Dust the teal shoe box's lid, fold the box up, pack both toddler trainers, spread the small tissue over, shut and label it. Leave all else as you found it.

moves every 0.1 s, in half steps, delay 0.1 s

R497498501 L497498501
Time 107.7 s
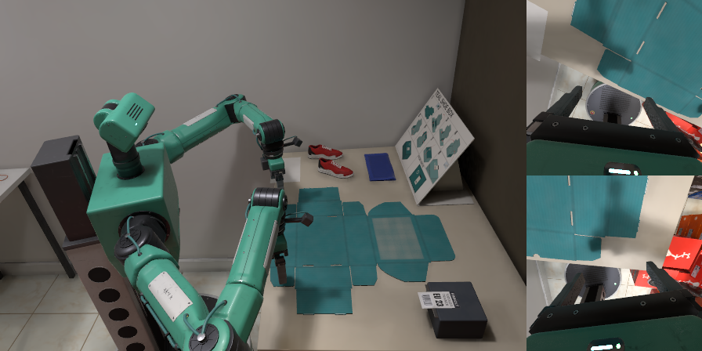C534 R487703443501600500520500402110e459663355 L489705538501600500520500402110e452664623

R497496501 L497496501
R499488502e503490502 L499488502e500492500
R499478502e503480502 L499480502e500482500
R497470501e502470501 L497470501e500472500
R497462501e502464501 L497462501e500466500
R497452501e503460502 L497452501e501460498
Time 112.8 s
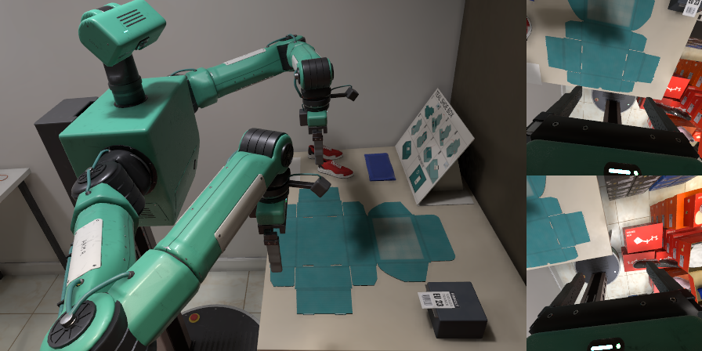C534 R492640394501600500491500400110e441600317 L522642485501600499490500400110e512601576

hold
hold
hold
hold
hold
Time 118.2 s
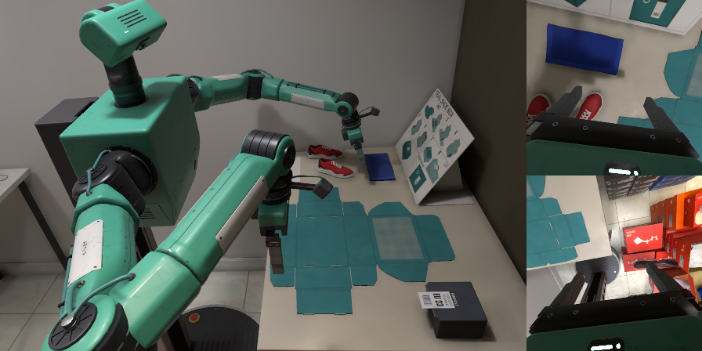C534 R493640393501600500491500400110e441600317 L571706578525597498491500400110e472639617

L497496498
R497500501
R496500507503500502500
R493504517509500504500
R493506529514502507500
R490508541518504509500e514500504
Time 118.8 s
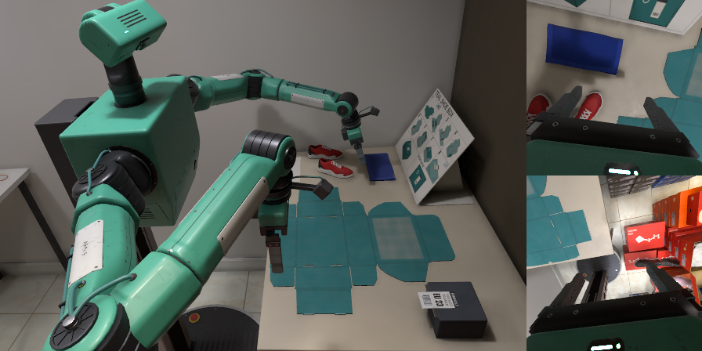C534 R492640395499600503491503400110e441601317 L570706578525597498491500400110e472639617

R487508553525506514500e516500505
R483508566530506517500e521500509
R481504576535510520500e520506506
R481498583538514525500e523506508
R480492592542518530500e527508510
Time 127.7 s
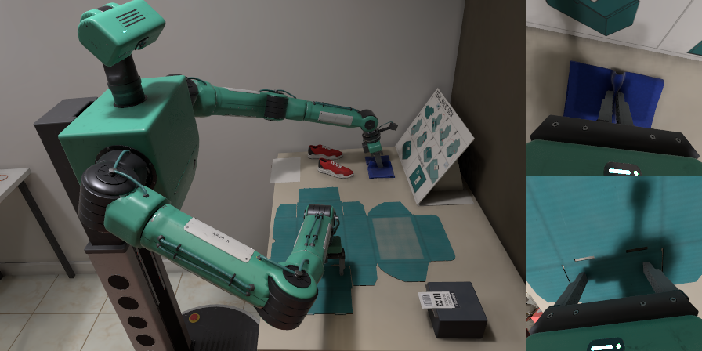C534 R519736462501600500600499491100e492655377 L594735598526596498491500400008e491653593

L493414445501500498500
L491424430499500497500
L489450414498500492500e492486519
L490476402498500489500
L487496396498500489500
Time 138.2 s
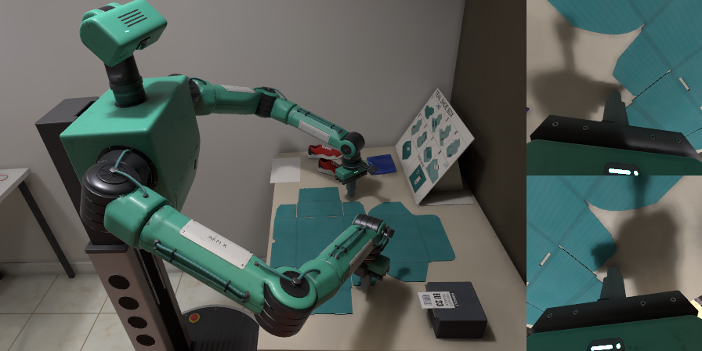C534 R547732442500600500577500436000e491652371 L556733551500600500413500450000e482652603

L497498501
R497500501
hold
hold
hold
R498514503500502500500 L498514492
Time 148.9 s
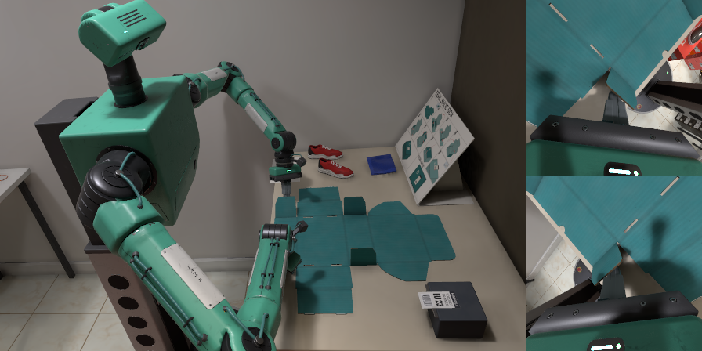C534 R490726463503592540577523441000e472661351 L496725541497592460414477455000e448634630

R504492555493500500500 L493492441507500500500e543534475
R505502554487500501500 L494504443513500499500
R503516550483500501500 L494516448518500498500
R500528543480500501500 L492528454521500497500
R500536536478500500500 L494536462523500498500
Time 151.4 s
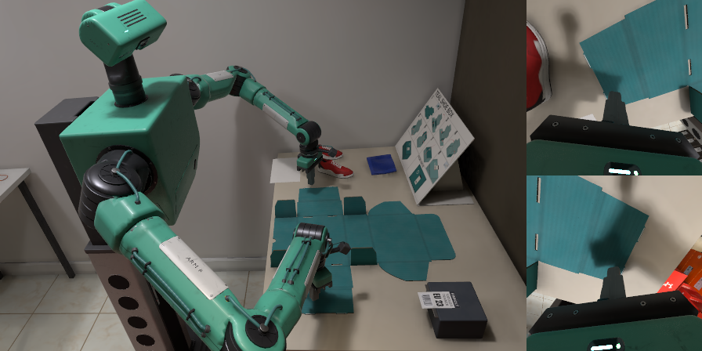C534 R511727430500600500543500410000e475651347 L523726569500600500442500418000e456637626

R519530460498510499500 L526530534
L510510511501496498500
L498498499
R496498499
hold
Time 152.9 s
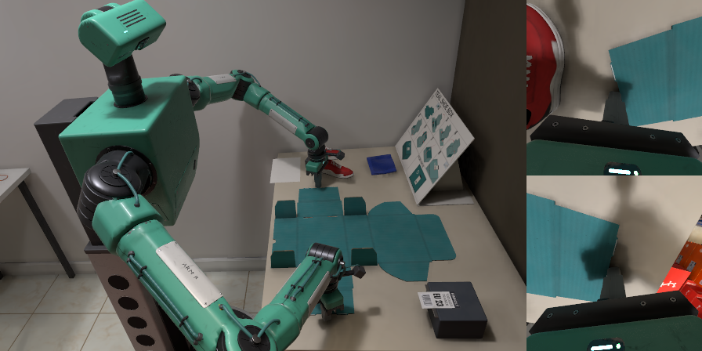C534 R517736423500600499534499406000e472654346 L528736575500600501450501413000e459640624

R500464512 L495464485
R500456519e515480503 L495456478
R500450526 L496450469
R500450536 L496450462
R501454542 L496456455
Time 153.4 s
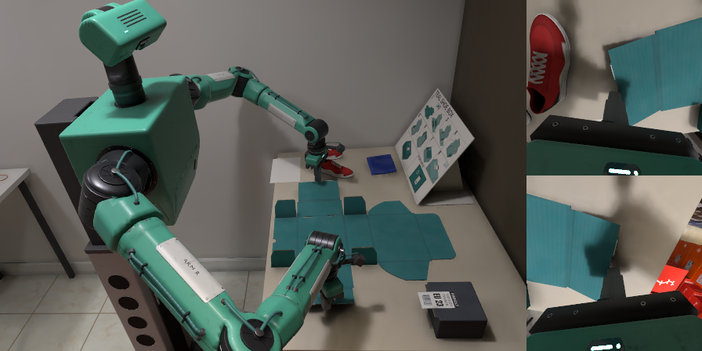C534 R517727426500600499535499406000e475650346 L528726573500600501451501413000e459637625

R501478524 L496480473
R497516486 L501516513
R494546458 L503544540
R494558455 L501556542
R495534471503508499510 L500534526500492500510
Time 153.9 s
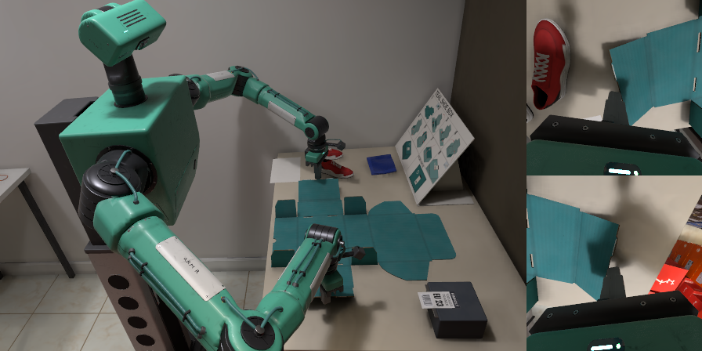C534 R517726426500600500535500406000e474650346 L528725573500600500450500413000e458637625

R497492493500520500500 L497492505501480498500
R500470514500528500536 L497470483501472498537
R500480529500530500500 L495478471500470500500
R500494536500528500532e520510525 L495494463500472500532
R504498538500528500500 L496500459500472500500
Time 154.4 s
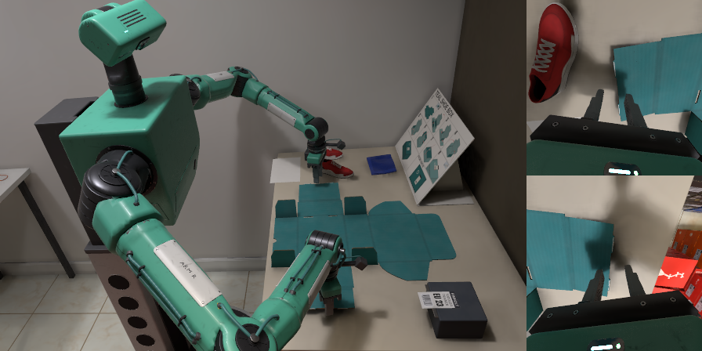C534 R517727426500600500518500402037e473652346 L528726573500600500466500406037e458638625

R502498537500528500532 L496500459500472500532e520512487
R499498538500528500500 L493498460500472500500
R500498529500522500500 L495496468500478500500
R500500514500512500500 L497498483500488500500
hold
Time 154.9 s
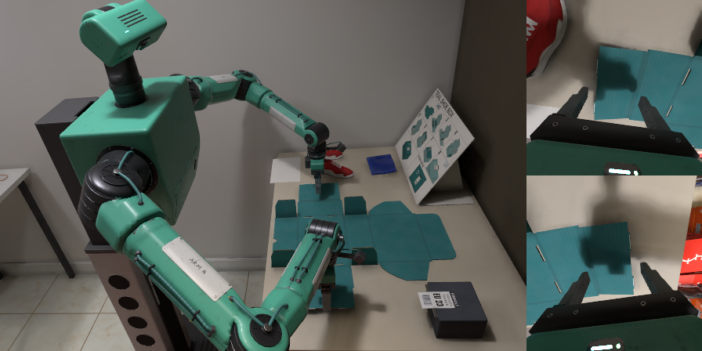C534 R518727435500600500493500400090e477656353 L527726563500600500490500400090e462641622

hold
hold
hold
R497498498
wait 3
R500514500 L498512499
R502532501 L499528497
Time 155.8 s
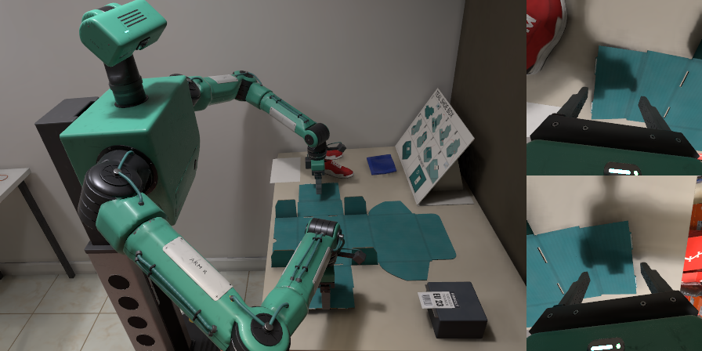C534 R518727436500600500492500400090e477656353 L527726563500600500492500400090e462641622

R502540501499498497500 L499538497
R502536501 L498536496
R500522507500500500500 L497522491
R500504512 L497502486501500498500
R500478514 L498480484
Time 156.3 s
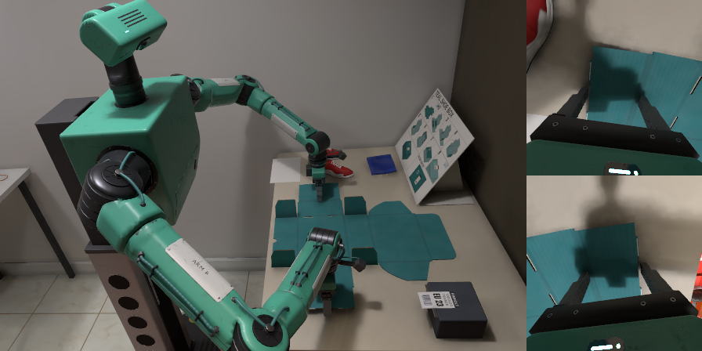C534 R519735437500600500492500400090e477660356 L528735562500600500492500400090e463645620

R500460514e517482507 L496462481
R501452524 L496452473
R499452531501500498475 L495454468500500500475
R501456527 L495458471
R500464522502500501460 L498464475497500501460
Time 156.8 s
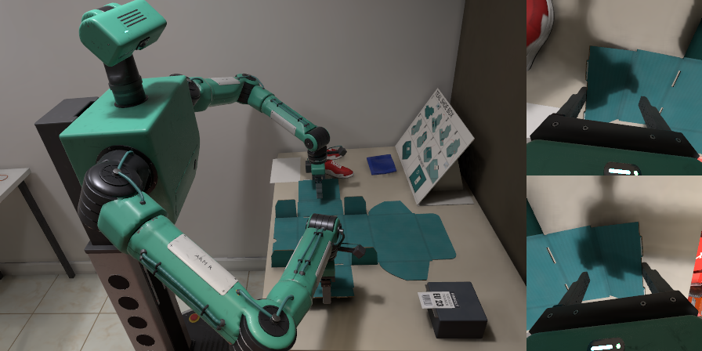C534 R519726442501600499492500400090e481657358 L527726557500600501492501400088e464644620

R498486521502498501467 L496486476497502501469
R499500516500500500467 L496500481499502502469
R498508511 L497508486500500500500
R498516503500500500483 L497514493500500500483
R497522501 L498520496
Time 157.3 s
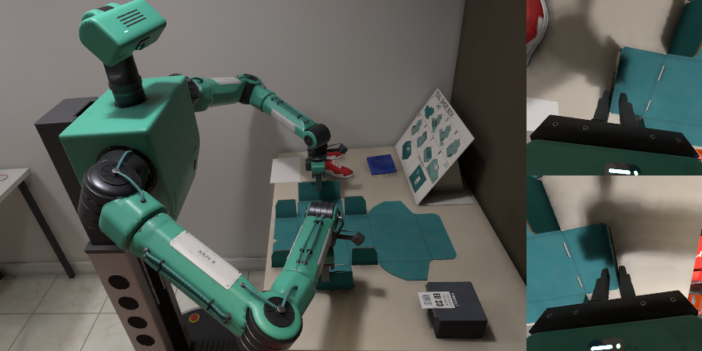C534 R520722447500600499492499400018e484656362 L527722552500600501492501400018e466644619

R497528501502500501500 L496526495
hold
hold
hold
R498524506 L497520491
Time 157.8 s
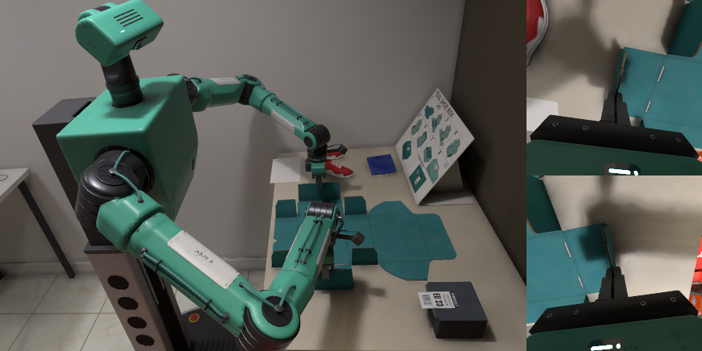C534 R520722447501600500492500400002e484657362 L527722552501600502492502400002e467644618

R498518513 L497516483
R498506513 L495504482
R497492515 L496490481492500502500
R500474519 L495472478
R497456527 L494454470e506484502
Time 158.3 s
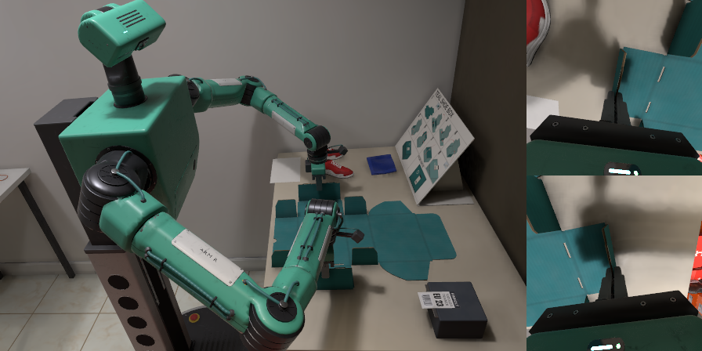C534 R520722448500600496492496400002e485657364 L527722552501600505492505400002e468645618

R497442541 L491442456e514484497
R498440551 L490440443
R500448565e528484538 L490450431
R503458572 L490460424
R502474566 L491476430
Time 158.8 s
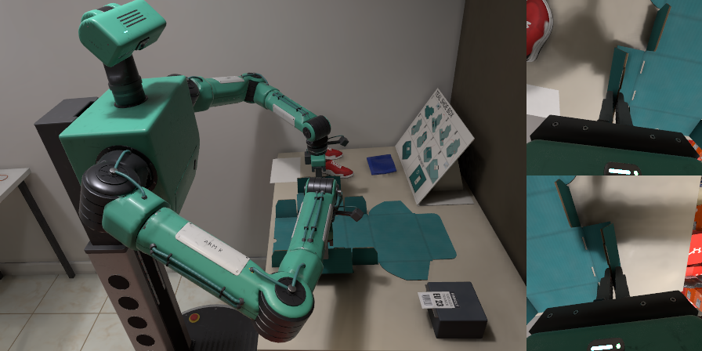C534 R520708456500600496492496400007e491651370 L526708543501600505493505400007e472642616

R500490550510500499512 L491492444490502501512
L494506470
R498508503508500498533 L498506496492500502527
R495502478 L500500519
R493504464504500498532 L499502531498500499532
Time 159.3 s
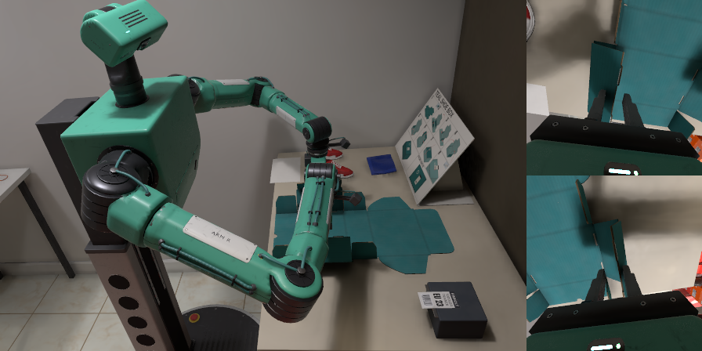C534 R521705466500600499492499400041e494651377 L526705533500600501492501400041e477645612

R495506461 L500506533
R495508463502500501532 L500508536500500500533
R495508463 L500508536
R495508463 L501506534
R495504475 L500502519
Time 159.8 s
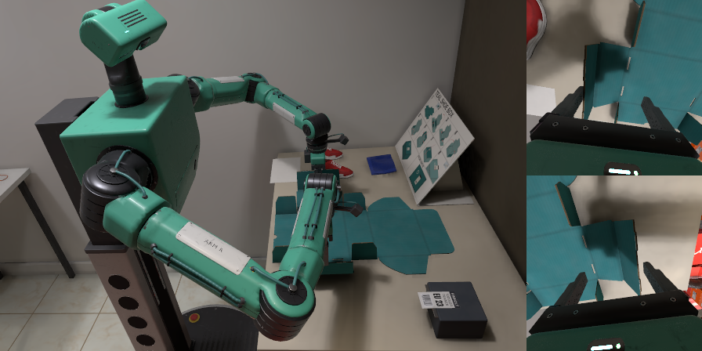C534 R520707456500600500492500400100e490652368 L526707543500600501492501400101e471642617

L498500506
hold
hold
hold
R501474527501492498500 L494464487498506499500
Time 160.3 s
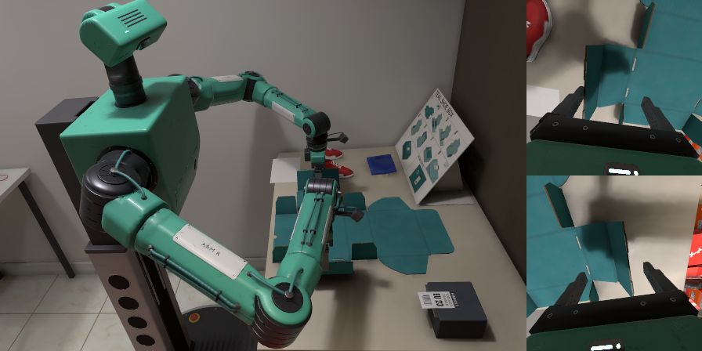C534 R520708453500600500492500400100e488652365 L526707546500600501492501400101e469641618

R504454553504484498500 L488432478498512499500
R504468555505476496500e527484539 L480446480498524499500
R505494547508468496500e517492528 L474480485500532500500
R503506543509464497500 L472498489499536502500
R503508540509462497500 L473498490497538501500
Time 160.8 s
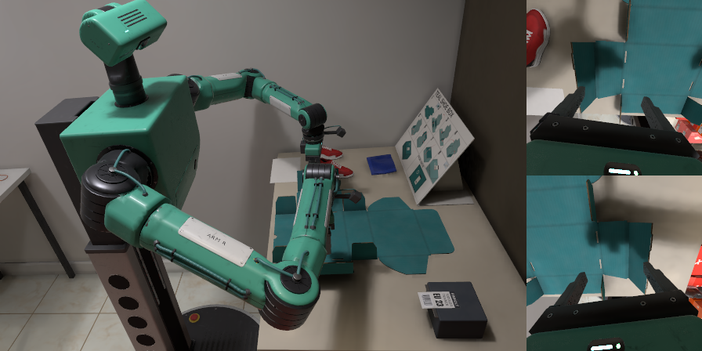C534 R521702464502600504509504401100e493649373 L523698542501600500476500403101e470638619

R503510543509462497500 L472498491498538499500e498488503
R503510543509464497500 L472498491498536499500e497490505
R503508543511464495500 L472498491498536499500
R504508541509464494500 L472498489497538501500
R503512543509464494500 L473498490499538502500
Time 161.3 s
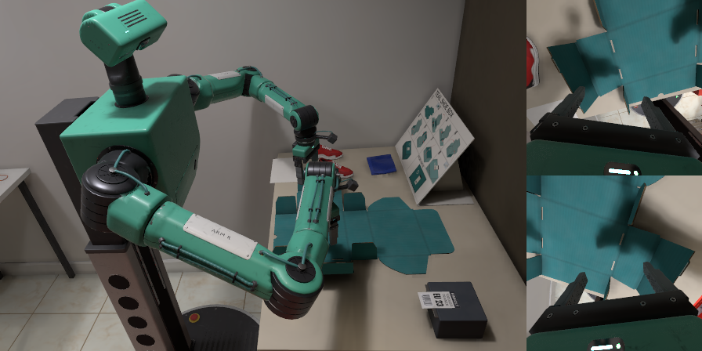C534 R523705476502599513543511410100e496650379 L516698540501600498445499417101e468637621

R501518546510464492496 L472502491500536500500
R501526549510464492500 L472506491498536499500
R500530550509464489496 L471510490498536499500
R502532552510464488500e504510534 L472514491498536499500
R500534550510466488497 L472516489497536498500
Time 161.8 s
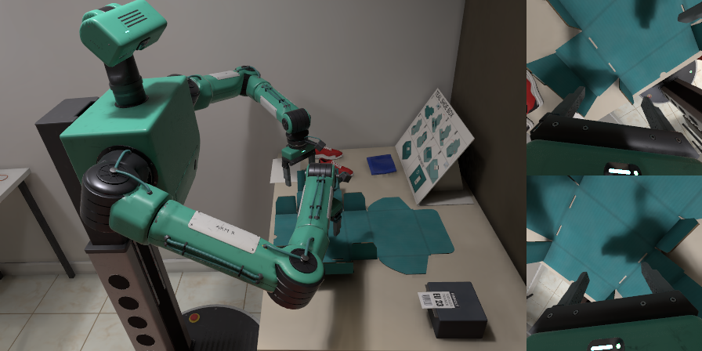C534 R524711489503598522571513431093e497654387 L509700538500600497420498440101e466636621

R500534550510466488500 L472518489497538498500
R499534552510466488497 L471520490498538499500
R501534553510466488500 L471520490498536499500
R501534553510466488497 L472520491498536499500
R499534552510466488500 L473520490498536499500
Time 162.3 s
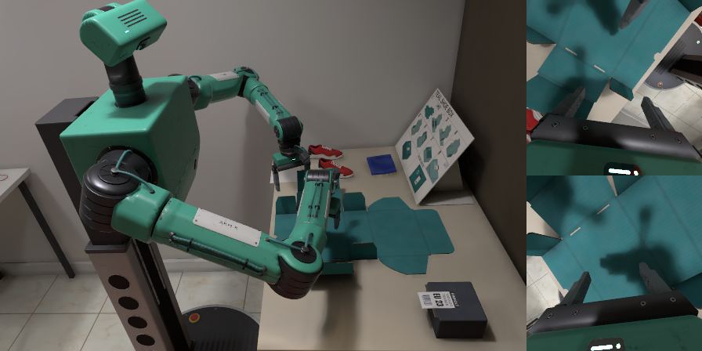C534 R524720503505595532590509458087e497658397 L502705535500600495404499471101e464638622

R499534552510464488496 L472518489499538497500
R500534550510466488500 L471518490497538498500
R500530548510468488500 L473518490497534498500
R500518529505480492500 L483512493498520499500
hold
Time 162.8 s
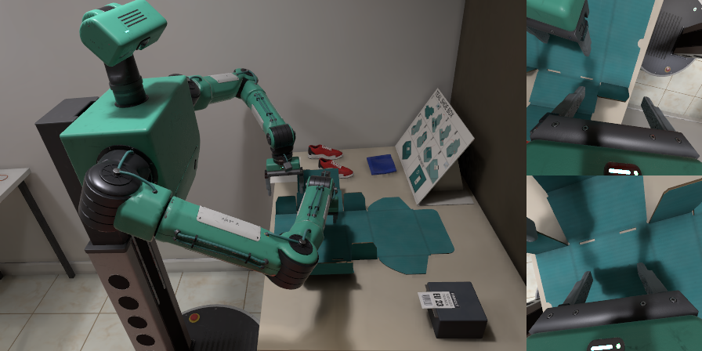C534 R525730518504591541599501489080e495663407 L495711533500600493400500505101e463639622

R498498499
Re503494502
hold
hold
R499504509 L499512504
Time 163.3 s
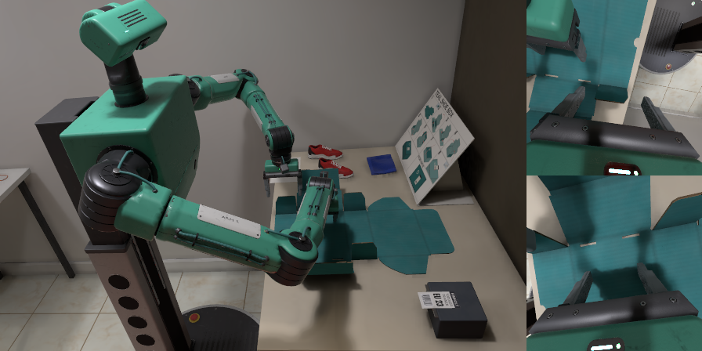C534 R525731519504591542600499492080e495662409 L495711533499600493400500508101e463640622

R499508516 L502524508
R500512519 L501532510
R500512519502498501500 L501532510
R501512520 L501530510
R501510520 L502530511
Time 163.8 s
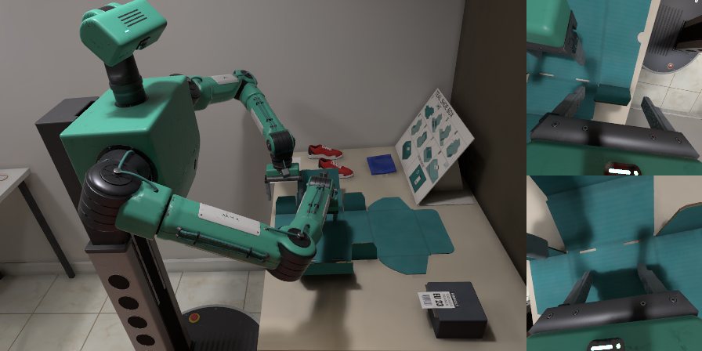C534 R525734523503591542600500493080e494664413 L495718535499600493400500508101e462641622

R500510519 L502530511501498498500
R500516519 L503530509501498498494e504502498
R498516513 L511518505
R497516508 L522502500
L524486496
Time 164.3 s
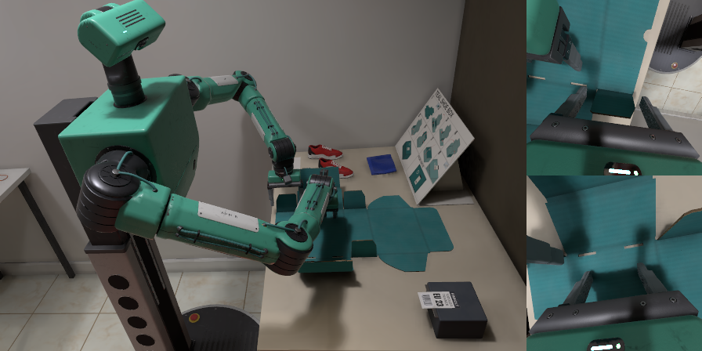C534 R526734527504591542600499493080e494664418 L497725537500600494400501507095e461642622

L523478498500500500495
L520474499
L517474499500500500493
L518474498
L521476497500500500491
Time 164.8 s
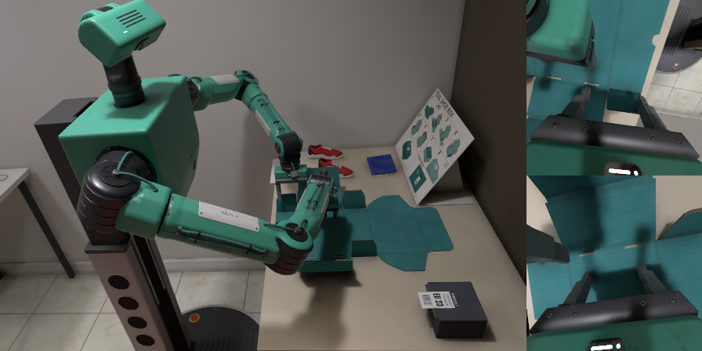C534 R526734527504591542600499493080e494664419 L503720537500600493400501507083e464641621

L525478498
L531480496500500500490
L541484496
L548492496500500500493
L551500495
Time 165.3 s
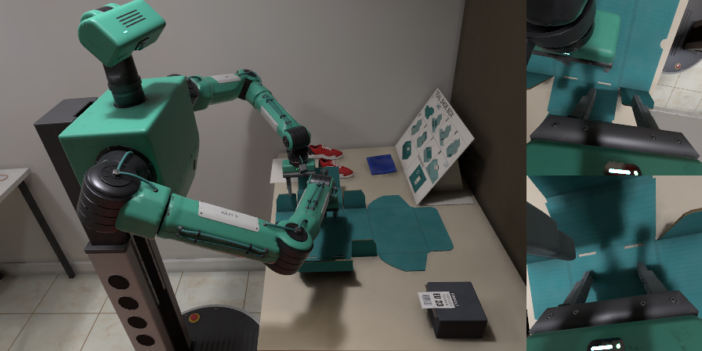C534 R526734527504591542600499493080e494664419 L509715537500600493400501507064e467640620

L550508497
L545514496
L537514498
L521508497
hold
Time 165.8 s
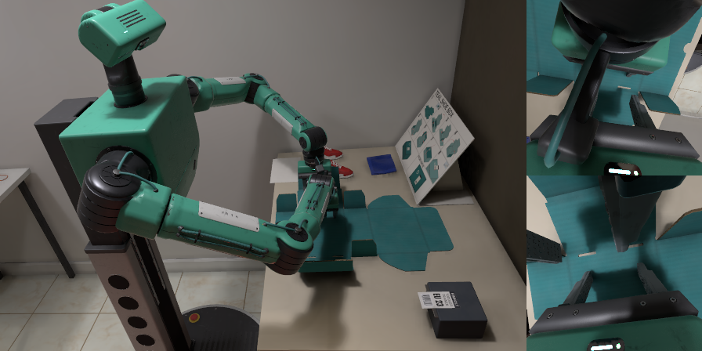C534 R526734527504591542600499493080e494664419 L523717536500600493400500507057e473643615

hold
hold
L516470498500500500513
L538444496500500500524
L561450495
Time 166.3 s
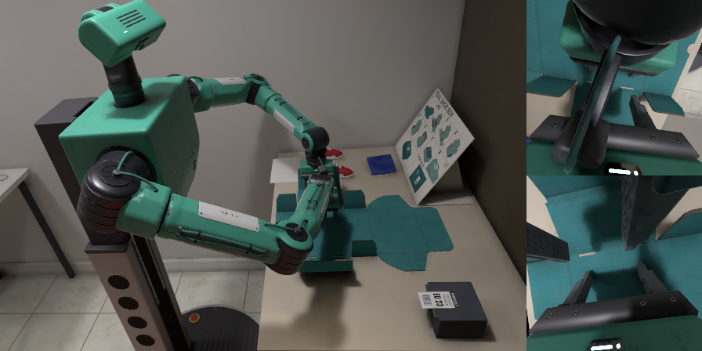C534 R526734527504591542600499493080e494664419 L525716536500600493400500507057e474643615

L574480493500500500513
L584498493e547502461
L585504494500500500510
L585506494
L578506494
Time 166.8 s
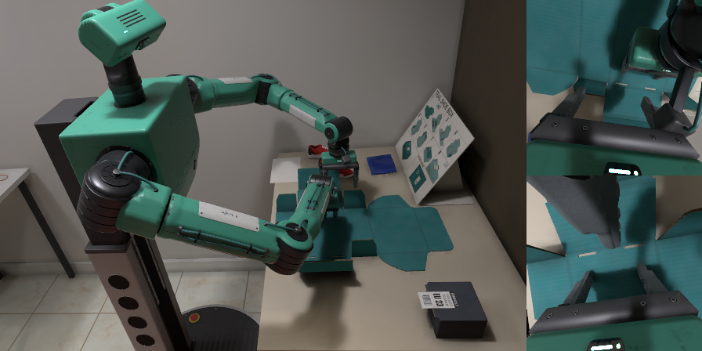C534 R526734527504591542600499493080e494664419 L545710534499600493400500507100e484642607

L548502496
hold
L500498500
hold
L500500500
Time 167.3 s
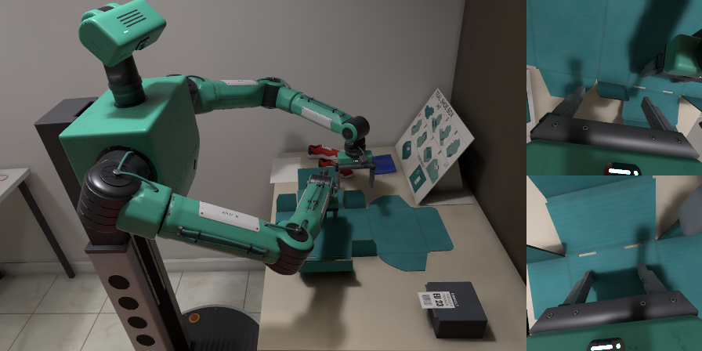C534 R526734527504591542600499493080e494664419 L556711533500600493400500507100e489643601

hold
L500500500
L500502500
hold
L500500500
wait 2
L460494507500500500488
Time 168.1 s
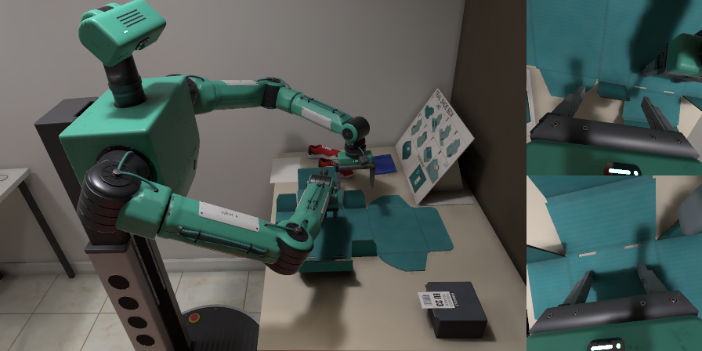C534 R526734527504591542600499493080e494664419 L556711534500600493400500507100e489643601

L419490514500500500477
L399488520
L397490519499500502497
L399492515501500503500
L400496513501500503509e452480540
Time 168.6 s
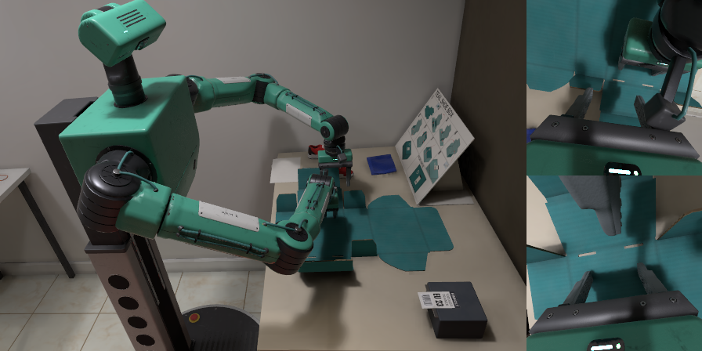C534 R526734527504591542600499493080e494664419 L537709537500600493400501507074e479641612

L398502510
L399504508500500500510
L397506507
L402508507499500502507
L412516507
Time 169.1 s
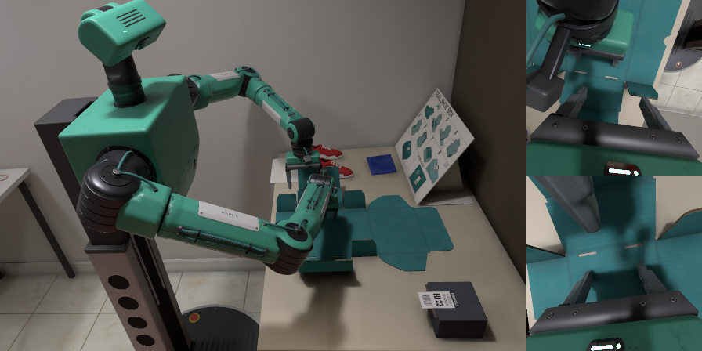C534 R526734527504591542600499493080e494664419 L511709540500600494400501507093e465637622

L427526505
L460540503
L488548500
L503552499
L504550498500500500494
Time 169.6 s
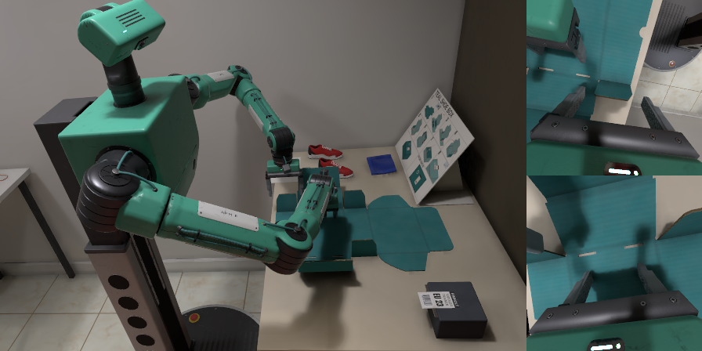C534 R526734527504591542600499493080e494664419 L496718541500600493400500507100e458637625

L510530499
L520506499
L525486498
L524478496500500500495
L523474498e514488497
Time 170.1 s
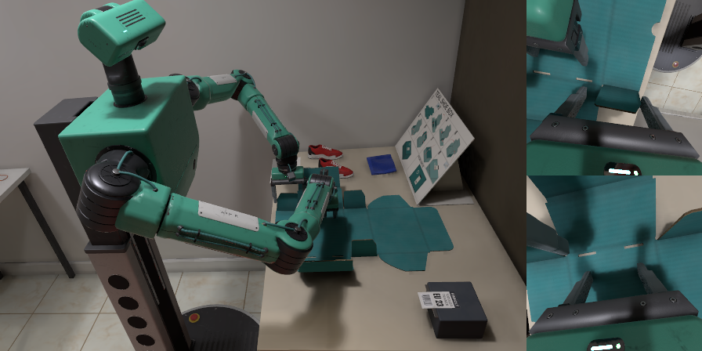C534 R526734527504591542600499493080e494664419 L500724540499600493400500507095e460641623

L525474498501500498491
L525474498
L528478497499500497490
L533480498
L542484499501500496490
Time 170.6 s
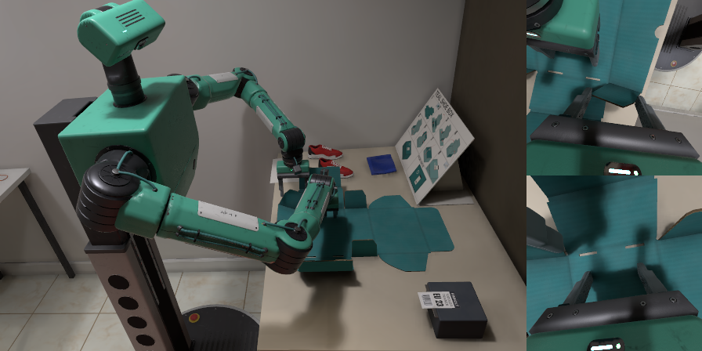C534 R527734528504590542600499492079e494664419 L504717540497600493400498507074e463638623

L550488497501500496489
L557496494499500494491
L557506494
L553514496
L547522497
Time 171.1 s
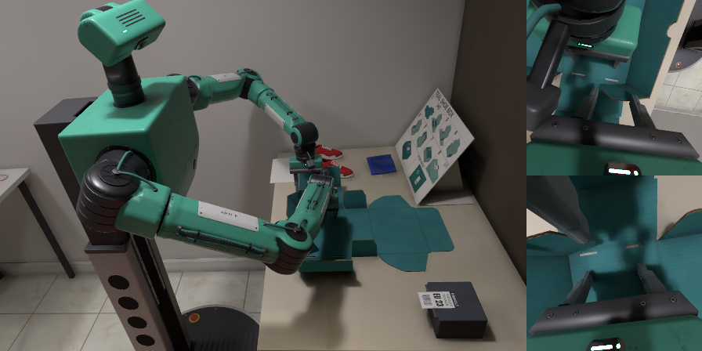C534 R527734528504590543600499492079e494664419 L516714539498600493400499507057e468639619

L540524497
L523518498
hold
hold
L514476500501500498513
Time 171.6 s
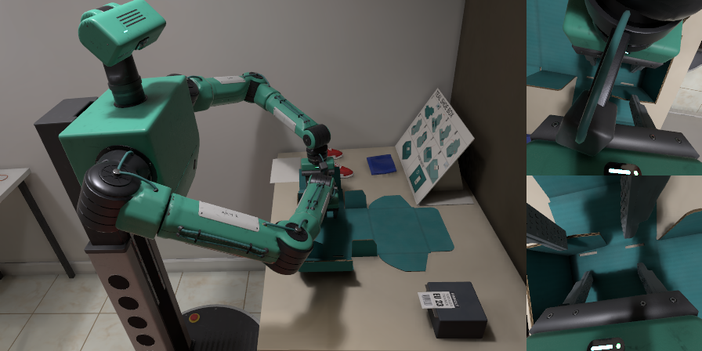C534 R527734528504590543600499492079e494664419 L525717539499600493400499507056e472642616

L535450497501500498524
L559454493
L574480493500500500511
L584498493e546506463
L586504492500500500510e549506458
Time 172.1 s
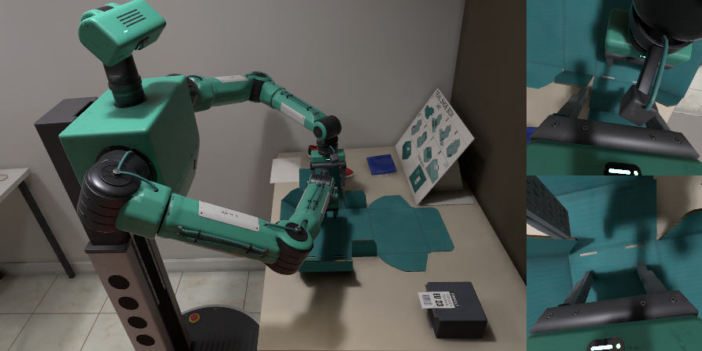C534 R527734528504590543600499492079e494664419 L536709538499600493400499507090e478641613

L584506493e546508456
L578506494e543508456
L548502496
L518500498
hold
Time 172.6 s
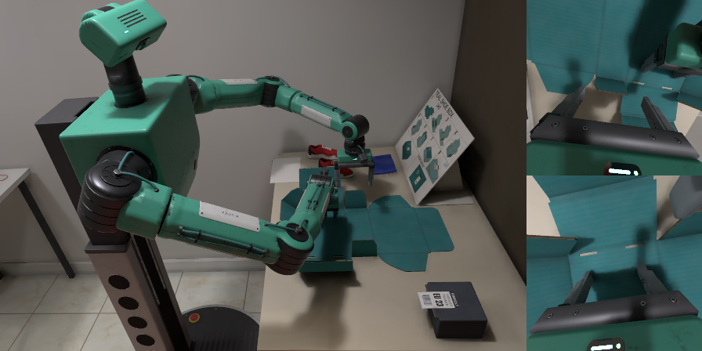C534 R527734528504590543600499492079e494664419 L556711536498600493400499507100e489642602

hold
hold
hold
hold
L496498499
hold
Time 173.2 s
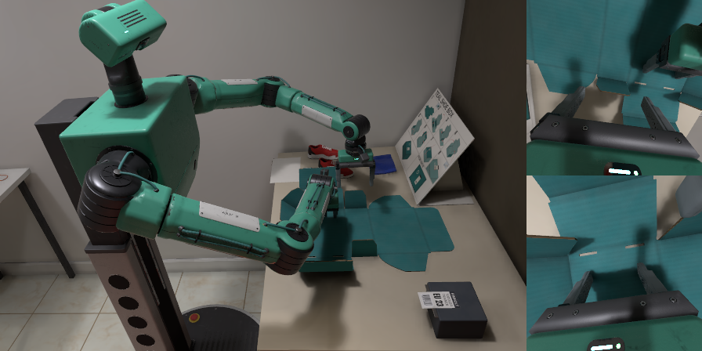C534 R527734528504590543600499492079e494664419 L557711536499600493400499507100e489642602

L498498499
hold
hold
L500518500
L500536500499500497500
L498546499
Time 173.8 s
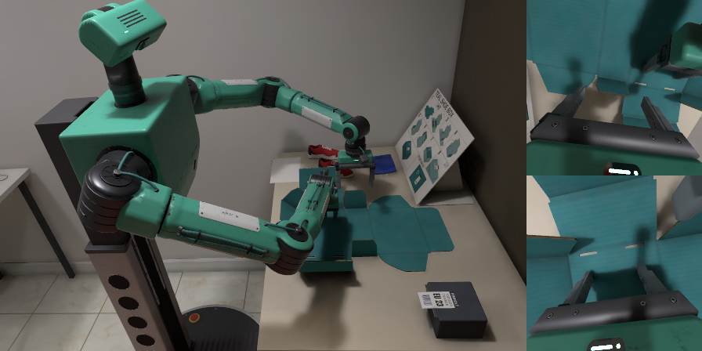C534 R527734528504590543600499492079e494664419 L556713536499600493400499507100e489643602

L498544499
L498544499500502500500
L496540499500502500494
L487524501
L480504501
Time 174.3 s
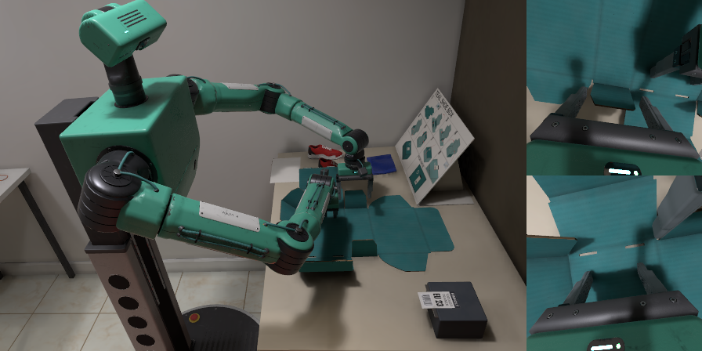C534 R527734528504590543600499492079e494664419 L556725536499600493400500508094e488648600

L475488502
L475478502500500500494
L473476501
L474476500501500503492
L474478500
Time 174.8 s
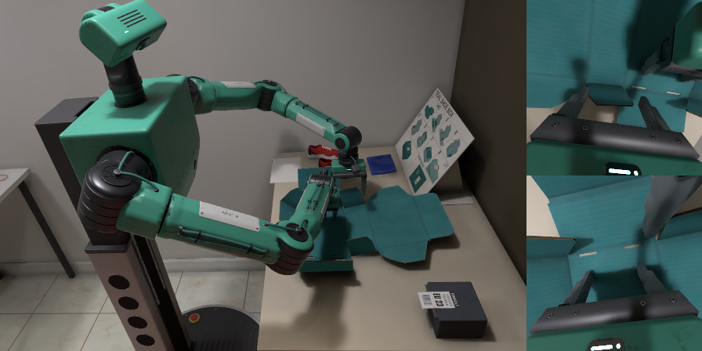C534 R526734528504590543600499493079e494664419 L551720537502600493400502508083e485646604

L470482502499500504490
L465482503499500509500
L457482503497502515490
L450486503496500521489
L441494502494500524491
